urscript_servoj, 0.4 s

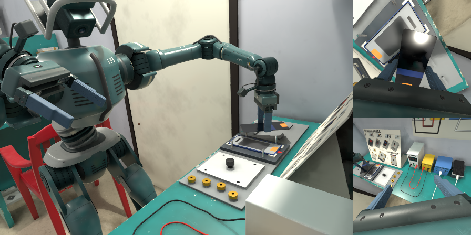R joints 57 62 -16 141 -100 87 33, 395 -195 1111, 70 40 -59, 52 -85 4, 110. L joints 104 62 -115 85 -82 78 -120, 492 406 872, 0 0 -100, -63 78 0, 72. Torso joints 332. Base. Camera 810 -392 1234, -64 68 -35, 75 65 -10
servoj([0.9887, 1.0749, -0.2783, 2.4587, -1.7488, 1.5267, 0.5804]) # right
rq_move(0) # right
servoj([1.8165, 1.0760, -2.0072, 1.4825, -1.4338, 1.3667, -2.0992]) # left
rq_move(88) # left
set_torso([0.332])
set_base([0.000, 0.000, 0.0000])

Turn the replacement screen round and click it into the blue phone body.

servoj([1.7877, 1.0357, -1.9611, 1.5469, -1.4490, 1.3703, -2.5863]) # left
rq_move(106) # left
set_base([0.000, 0.000, 0.0001])
